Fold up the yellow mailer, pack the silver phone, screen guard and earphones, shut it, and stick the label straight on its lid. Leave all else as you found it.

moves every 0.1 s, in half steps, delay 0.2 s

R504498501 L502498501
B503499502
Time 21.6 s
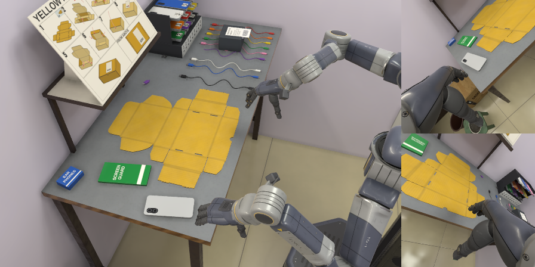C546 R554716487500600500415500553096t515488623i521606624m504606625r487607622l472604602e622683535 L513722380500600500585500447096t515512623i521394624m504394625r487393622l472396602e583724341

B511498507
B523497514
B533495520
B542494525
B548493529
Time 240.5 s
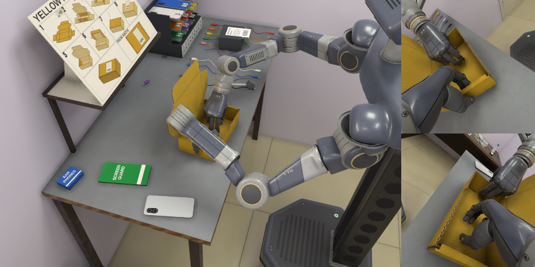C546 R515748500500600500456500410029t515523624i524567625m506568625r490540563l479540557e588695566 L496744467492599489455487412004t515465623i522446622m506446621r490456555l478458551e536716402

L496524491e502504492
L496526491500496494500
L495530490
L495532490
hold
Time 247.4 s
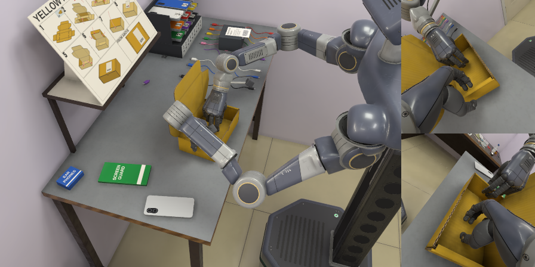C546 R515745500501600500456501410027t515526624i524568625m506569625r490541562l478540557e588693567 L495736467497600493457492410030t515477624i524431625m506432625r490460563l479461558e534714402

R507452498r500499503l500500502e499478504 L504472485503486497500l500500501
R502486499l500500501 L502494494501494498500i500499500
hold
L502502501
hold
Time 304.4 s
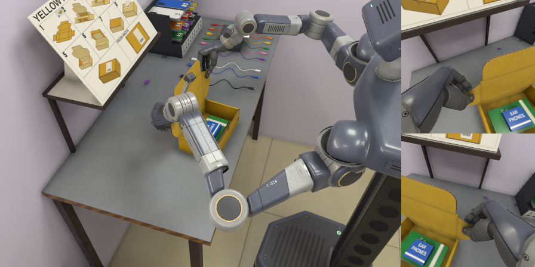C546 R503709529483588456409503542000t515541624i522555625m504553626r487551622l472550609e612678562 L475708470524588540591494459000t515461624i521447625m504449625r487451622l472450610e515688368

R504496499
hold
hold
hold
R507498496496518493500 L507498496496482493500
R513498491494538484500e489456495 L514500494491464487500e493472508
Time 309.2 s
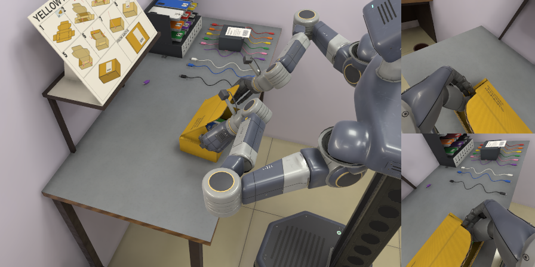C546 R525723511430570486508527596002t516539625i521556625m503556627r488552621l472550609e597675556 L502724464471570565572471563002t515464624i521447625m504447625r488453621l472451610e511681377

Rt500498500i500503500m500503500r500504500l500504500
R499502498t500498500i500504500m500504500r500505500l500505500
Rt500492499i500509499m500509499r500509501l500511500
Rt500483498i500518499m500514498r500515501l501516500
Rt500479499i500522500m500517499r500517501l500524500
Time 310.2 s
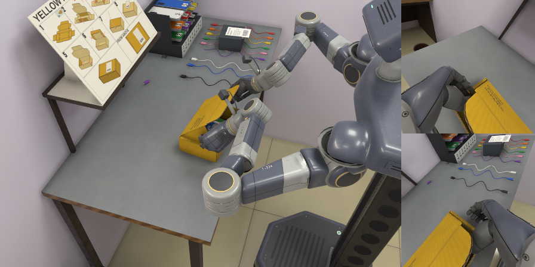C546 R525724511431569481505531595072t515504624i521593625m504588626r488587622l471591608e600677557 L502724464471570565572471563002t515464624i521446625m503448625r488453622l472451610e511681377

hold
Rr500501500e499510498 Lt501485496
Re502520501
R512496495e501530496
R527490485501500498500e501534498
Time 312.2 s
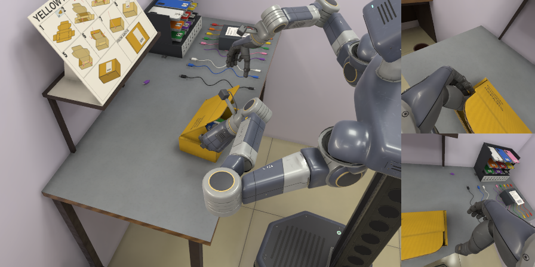C546 R531697521490596473445517582081t515499624i521595625m504595625r488595622l473593608e612664561 L502724464471570565572471563002t515463624i521446626m503448625r488453622l472451610e511681377

R437502451492454469500e406496452
R445508453492460471500e411500447
R455516454491468472500e422504446
R465522455491476474500
R475528457493482475500
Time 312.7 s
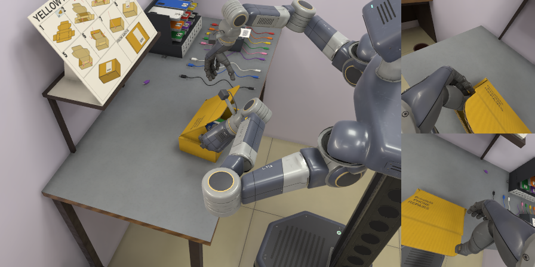C546 R516697508531591471426542552081t515499624i521595625m504595625r488595622l473593608e588662549 L502724464471570565572471563002t515463624i521446626m503448625r488453622l472451610e511681377

R479532458493484475500
R479532458491484474500
R484522468493488481500
Lt501485495m502508496r499500500
hold
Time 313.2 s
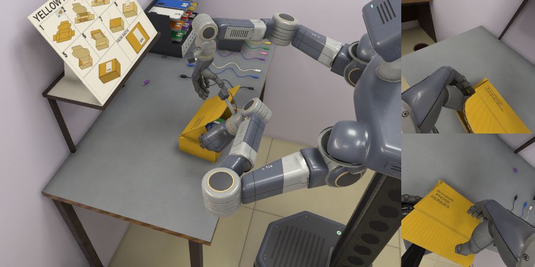C546 R510705497557577471431564534081t515499624i521595625m504595625r488595622l473593608e571665534 L502724464471570565572471563002t515463624i521446626m503448625r488453622l472451610e511681377

hold
Lr501502499
hold
hold
R502500501
hold
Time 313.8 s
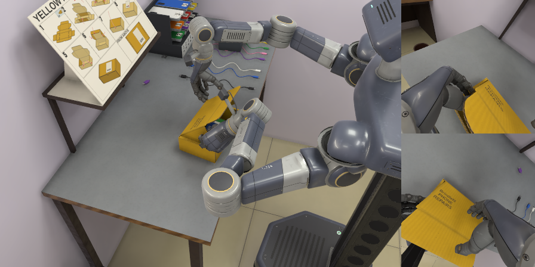C546 R509705496558576471432565534081t515499624i521595625m504595625r488595622l473593608e569666531 L502724464471570565572470563001t516463624i521446626m505447626r488454621l472451610e511681377

hold
R504502501
R509510496499502498500
R517518490497504495500
R520520489496504493500
R520518489496504493500
R512512493 Lt499486495
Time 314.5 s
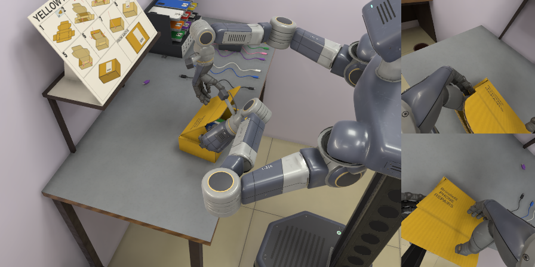C546 R512708495559574469434567534081t515499624i521595625m504595625r488595622l473593608e569668532 L502724464471570565572470563001t516463624i521446626m505447626r488454621l472451610e511681377

R507504498
hold
hold
Rm501501500 Lt499489496i500504498m500506497
Lt500496499i500501499m500502499r500501500e501510496
Rm501502500e499494498 Lt500501500i500499500m500499500r500499500l500499500e503520497
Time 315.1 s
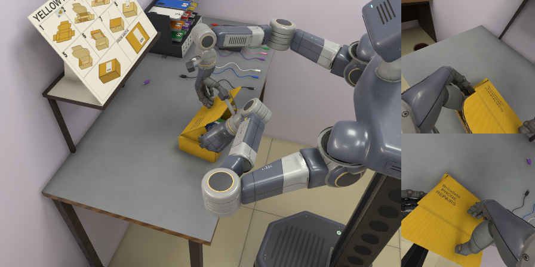C546 R513710494561573467436569534081t515499624i521595625m504594625r488595622l473593608e570670533 L502724464471570565572470563001t515463624i521446626m505447626r488454621l472451610e511681377

Lt500502500i500498500m500498500r500498500l500497500
Lt500503500i500497500m500496500r500496500l500496500
Rm500502501 Lt500504500i500496500m500495500r500496500l500495500
L502498501t500512500i500486500m500483501r498479500l500481500
Lt500519500i500481500m500482499r500466499l500475500
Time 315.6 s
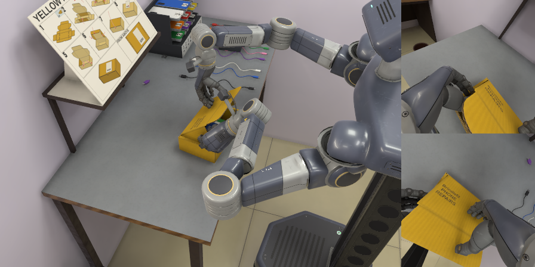C546 R513710494561572468436569534081t515499624i521595625m504594625r488595622l473593608e570669533 L502724464472570566572470563006t515465624i521444625m505445625r487452621l472449609e512683377

Lt500524500i499478500m500475499r501461498l501473500
Lt500526500i500474500m500476500r502472499l499477499
Lt500525500i500473500m499473500r501479500l499476495
Lt500515500i500482500r500490501l500483494
Rm499503500 Lt500509499i500491499r500494501
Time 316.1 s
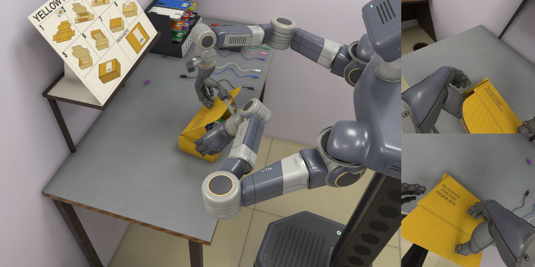C546 R513710494561572467436569534081t515499624i521595625m504594626r488595622l473593608e570669533 L502724464472570566572470563060t515491625i521417626m505416625r488410620l472416610e512683377

Lr500497500l501495497
Lm500499500
Le501510502
L505498497
L518492489500504500500
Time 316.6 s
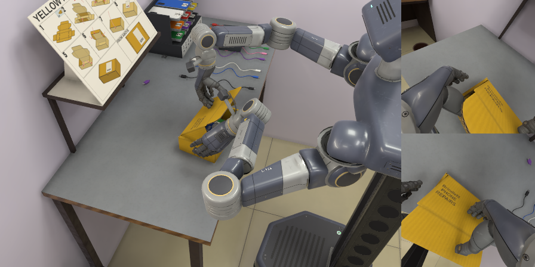C546 R513710494561572467436569534081t515499624i521595625m504595625r488595622l473593608e570669533 L502724464472570566572470563095t515509624i521399626m504398625r488398621l473401605e512683377

L533486480499508498500
Rm500501500 L543480473494510498500
L549478466492512500500
L553478459488522505500
Rm501500500 L546478451483534510500e520466445
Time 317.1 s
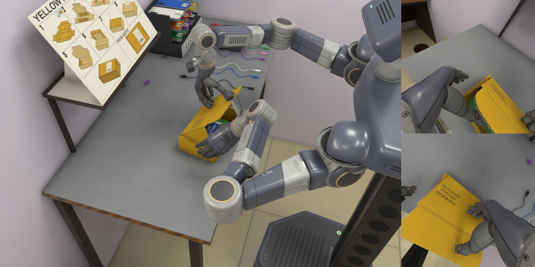C546 R513710494561572467436569534082t515499624i521595625m504596625r488595622l473593608e570669533 L508722460476571566574470560095t515509624i521399626m504398625r488398621l473401605e513684373

R507504498503500505500 L500470450474544511500
R512508495505500510500m500499500 L452460457466550511500
R514510494505500510500 L428454460464552510500
R512510493505500510500 L426452462466554511500
R514512494505500510500 L428456467468556511500
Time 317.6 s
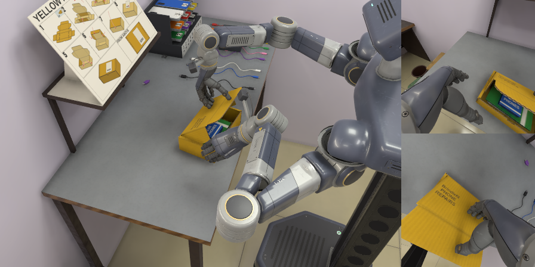C546 R514711493558575469433566536081t515499624i521595625m504596625r488595622l473593608e571669535 L511714447490583555592487536095t515509624i521400626m504398625r488398621l473401605e520674355

R514512494504500509500 L432466476469556512500
R514512494505500510500 L441484495476558512500
R514512496505500510500 L449498512482560511500e497510503
R514512496505500510500 L453510524486562511500e485520514
R514512496505500510500m501500501 L456514531488564511500e477528522
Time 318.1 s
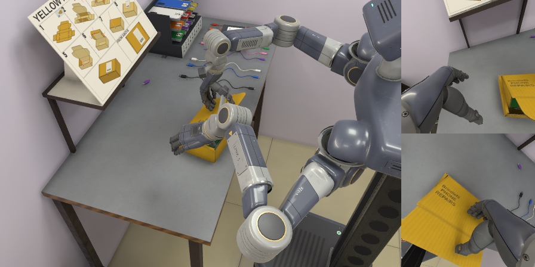C546 R516714492550583474427556539081t515499624i521595625m504595625r488595622l473594608e575670539 L492705440504595530599500485095t515509624i521400626m504398625r488398621l473401605e530668343

R514512496505500510500 L457516533488564511500
R514514496505500510500e511502512 L458518531489564509500
R512512495505500512500e510496509 L458516531491564510500
R512514495505500512500 L459518534490564512500
R512514493505500510500m500501500 L464518537490562512500
